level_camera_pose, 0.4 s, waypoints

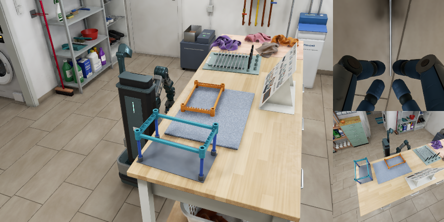R -19 1559 2335, 0 100 0, -55 0 83, 22, tips 0 -20 158, 22 0 158, 0 21 158, -22 0 158. Base. Camera 1812, -2 55 84, 100 4 0
R495890834500600500445500583022t500500500i500500500m500500500r500500500 B500500500

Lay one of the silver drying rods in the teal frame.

R494928835500600500444500583019t500501499i497500500m500497499r503500500
